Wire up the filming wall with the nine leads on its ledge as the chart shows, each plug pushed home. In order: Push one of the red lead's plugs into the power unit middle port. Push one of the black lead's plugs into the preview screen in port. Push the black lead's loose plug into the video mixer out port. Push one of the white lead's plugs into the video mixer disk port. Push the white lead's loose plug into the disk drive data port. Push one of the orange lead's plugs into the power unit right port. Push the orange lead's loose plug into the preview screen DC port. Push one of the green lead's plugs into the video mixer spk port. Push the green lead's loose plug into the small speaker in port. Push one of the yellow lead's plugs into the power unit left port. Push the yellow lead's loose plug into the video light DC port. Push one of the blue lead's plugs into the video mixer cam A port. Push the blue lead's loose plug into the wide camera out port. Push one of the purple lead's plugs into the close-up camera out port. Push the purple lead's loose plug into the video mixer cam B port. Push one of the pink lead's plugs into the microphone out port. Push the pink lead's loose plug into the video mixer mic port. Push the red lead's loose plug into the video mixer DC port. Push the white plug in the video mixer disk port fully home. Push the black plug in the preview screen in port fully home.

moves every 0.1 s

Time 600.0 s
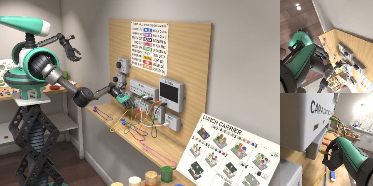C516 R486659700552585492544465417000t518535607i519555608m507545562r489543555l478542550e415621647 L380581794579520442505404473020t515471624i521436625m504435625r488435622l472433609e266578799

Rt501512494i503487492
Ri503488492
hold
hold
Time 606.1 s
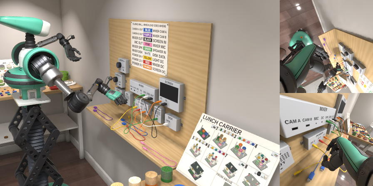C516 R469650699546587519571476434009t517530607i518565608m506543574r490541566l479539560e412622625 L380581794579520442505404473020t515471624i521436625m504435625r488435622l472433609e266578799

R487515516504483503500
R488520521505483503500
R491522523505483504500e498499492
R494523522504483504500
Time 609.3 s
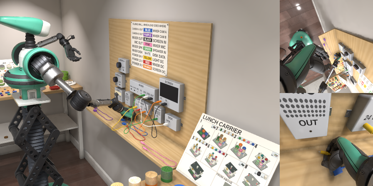C516 R477685725499585553600500502006t518532606i518562608m506543574r490541566l479539560e415620627 L380581794579520442505404473020t515471624i521436625m504435625r488435622l472433609e266578799

Ri501495500
Rt500503500i501495500
Ri501495500
Rt500499500i499500500
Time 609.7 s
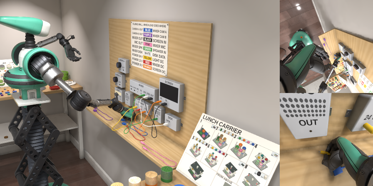C516 R478686725499585553600500502002t518534606i519557608m506543574r490541566l479539560e415620627 L380581794579520442505404473020t515471624i521436625m504435625r488435622l472433609e266578799

Rt500508496i501491495m500500499r500500498l500500499
Rt501517490i503483489m500500497r500500497l501500497
R497501498t503523486i505479485r500500497
R492497495m500500497r500500497l501501497
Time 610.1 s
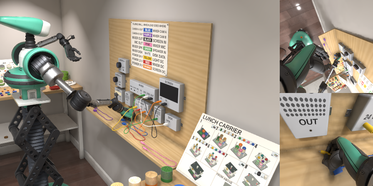C516 R477686725499585552600500502000t519535606i519556607m506544571r490540563l479539557e415620627 L380582794579520442505404473020t515471624i521436625m504435625r488435622l472433609e266578799

R489493493i504479485m500500497r500500497
R487489493t502520487i505480487m500500497r500500497l500500498
R484485491t501516490i503484490m500500497r500500497l500500498
R480482490t501512493i503488493m500500497l500501498
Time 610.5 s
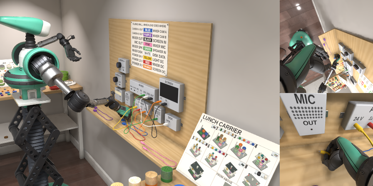C516 R471681721499585552600500501000t518535606i519556608m506544567r490540560l479540554e413619620 L380581794579520442505404473020t515471624i521436625m504435625r488435622l472433609e266578799

R480480489500500500500i503487492m500500497r500501497l500501498
R481481490t501515491i503485490m500500497l500501498
R487487493t502517489i504484489r500501498l500501498
R494494497t502519487i504482487m500501498r500501498
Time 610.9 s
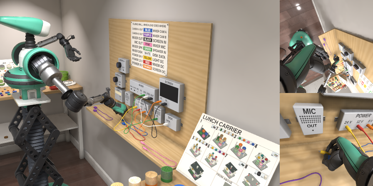C516 R464674717499585552600500501000t518535606i519556608m506544564r490541557l478541552e412616612 L380581794579520442505404473020t515471624i521436625m504435625r488435622l472433609e266578799

Rt502518488l500501499
Rt501514492i503486491m500501498r500501498l500501499
Rt500510494i502490494
Rr500501499
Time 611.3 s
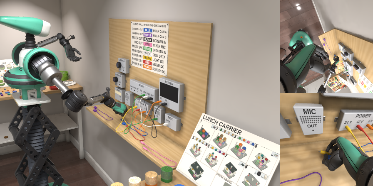C516 R464674717499585552600500501000t518535606i519556608m506545562r490543555l478542550e412616612 L380582794579520442505404473020t515471624i521436625m504435625r488435622l472433609e266578799

R498497499500502500500e501497499
R495492497500506499500
R493487496500509499500
R492486496499510499500t501512494i502489493m500500501r499500501
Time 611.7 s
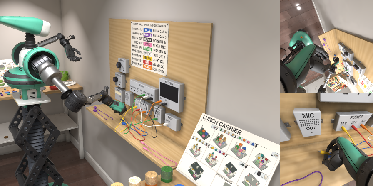C516 R463671716504585552600500494000t518535606i519556608m506545562r490543555l478542550e411616611 L380581794579520442505404473020t515471624i521436625m504435625r488435622l472433609e266578799

R491485496499510498500t502514492i503487491
R491486496499510498500t502516490i502484489
R492486495499511499500t503519488i500483488
R492485495499511499500t504521486i504481486
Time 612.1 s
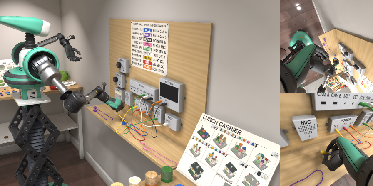C516 R459664713515586549597497477000t518535606i519556608m506545562r489543556l478542550e410617612 L380582794579520442505404473020t515471624i521436625m504435625r488435622l472433609e266578799

R491485496499510499500t504523485i505479485
R491486496499510499500
R491486496499510499500t503522485
R491485496499511499500i505479484e502503508
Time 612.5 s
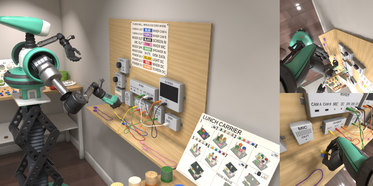C516 R456658711523586545593495463000t518536606i519556608m506545562r489543556l478542550e410619614 L380581794579520442505404473020t515471624i521436625m504435625r488435622l472433609e266578799

R492485496499511499500
R492486496499510499500
R493489497499508499500
R496494499
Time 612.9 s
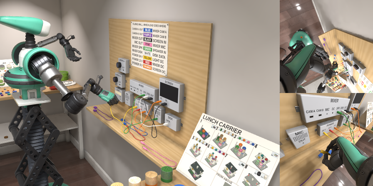C516 R453653710530586541587493452000t518536606i519556608m506545562r489543556l478542550e410621617 L380582794579520442505404473020t515471624i521436625m504435625r488435622l472433609e266578799

Rt503521486i505480485
Rt502517489i504483488m500501499r500501499
Rt501512493i503487492m500501498r500501498l500500499
Rt501509495i502490494m500500499r500501499 B500503500
Rl501500500 B500509500
